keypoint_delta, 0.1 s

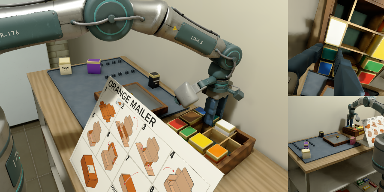R 253 489 663, 0 100 0, -76 0 -65, 36. Base. Camera 565, 2 51 86, 100 -4 0

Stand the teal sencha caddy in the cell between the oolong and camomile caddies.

R500501500507500506492500493 B500500500
